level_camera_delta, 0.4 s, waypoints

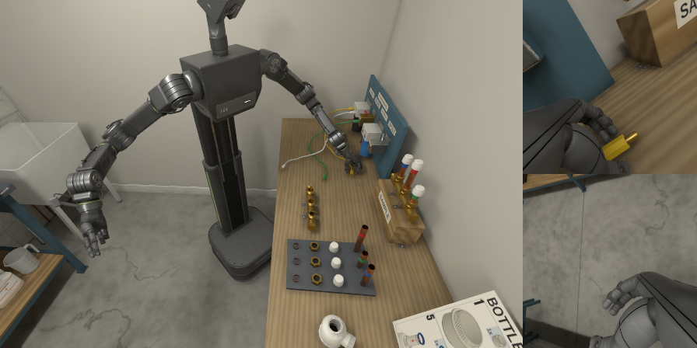R -511 606 380, 52 32 -79, -48 88 4, 33, tips 13 16 104, 20 62 105, 6 62 105, -8 34 56, -18 33 50. L 435 859 963, 0 98 -21, -97 5 23, 32, tips 12 -17 105, 20 -62 106, 5 -62 105, -8 -34 55, -18 -33 50. Base. Camera 1723, -3 66 75, 100 5 0

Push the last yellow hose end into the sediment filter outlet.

R500500500500500500501t500499500i500501500m500500500r499500500l500500500 L500501501500500500468t503471490i499516496m500514496r500500498l501500498 B500500500
